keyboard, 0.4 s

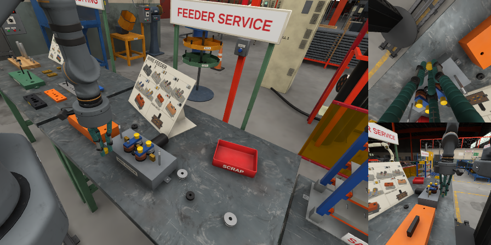R -256 480 454, 0 100 0, -80 0 60, 19. Base. Camera 1385, 4 60 80, 100 -7 0

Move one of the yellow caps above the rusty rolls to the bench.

> a29 f58 s12 x10
